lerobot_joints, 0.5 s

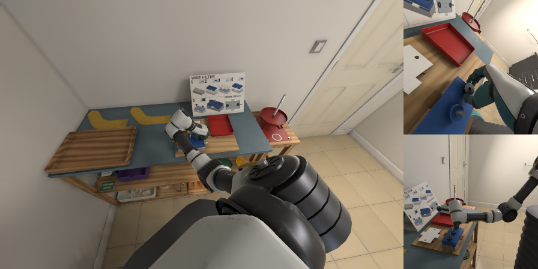R joints 26 7 70 -29 -109 105, 450 -388 892, 0 1 -100, -43 -90 -1, 25, tips 15 27 124, 24 67 125, 6 66 125, -10 40 62, -21 39 56. Torso joints 440. Base. Head -41 50. Camera 52 -54 1539, 49 -42 -77, -65 -76 0
{"j1.pos": 26.2, "j2.pos": 6.8, "j3.pos": 69.9, "j4.pos": -29.4, "j5.pos": -108.7, "j6.pos": 105.1, "grip.pos": 26, "thumb_x.pos": 14.8, "thumb_y.pos": 27.0, "thumb_z.pos": 123.9, "index_x.pos": 23.5, "index_y.pos": 67.0, "index_z.pos": 125.3, "middle_x.pos": 6.2, "middle_y.pos": 66.3, "middle_z.pos": 124.8, "ring_x.pos": -10.0, "ring_y.pos": 40.2, "ring_z.pos": 61.9, "little_x.pos": -20.9, "little_y.pos": 39.4, "little_z.pos": 56.1, "t1.pos": 440.2, "forward.pos": 0.0, "left.pos": 0.0, "turn_left.pos": 0.0, "pan.pos": -40.7, "tilt.pos": 49.7}

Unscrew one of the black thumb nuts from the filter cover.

{"j1.pos": 7.2, "j2.pos": 13.5, "j3.pos": 96.6, "j4.pos": -16.0, "j5.pos": -81.6, "j6.pos": 53.7, "grip.pos": 10, "thumb_x.pos": 16.0, "thumb_y.pos": 43.0, "thumb_z.pos": 119.0, "index_x.pos": 23.0, "index_y.pos": 57.6, "index_z.pos": 122.3, "middle_x.pos": 6.1, "middle_y.pos": 57.3, "middle_z.pos": 121.8, "ring_x.pos": -9.9, "ring_y.pos": 41.5, "ring_z.pos": 56.3, "little_x.pos": -20.8, "little_y.pos": 39.8, "little_z.pos": 52.6, "t1.pos": 440.1, "forward.pos": -0.1, "left.pos": 0.1, "turn_left.pos": 0.0, "pan.pos": -40.7, "tilt.pos": 49.7}
